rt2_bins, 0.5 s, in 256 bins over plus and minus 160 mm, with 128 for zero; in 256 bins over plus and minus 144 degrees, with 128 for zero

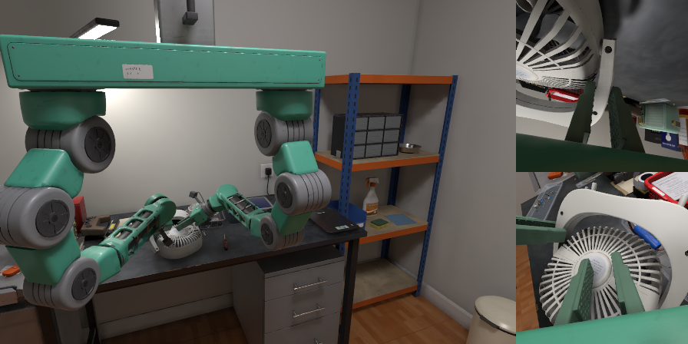R 442 10 87, 29 79 -54, 93 -35 -1, 26. L 410 114 75, 66 17 -73, -25 97 -1, 19. Base. Camera -688 100 623, 90 -35 -27, -36 -93 0

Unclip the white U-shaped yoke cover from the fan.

0 128 128 129 128 128 128 192 125 126 132 128 128 128 230 128 128 128
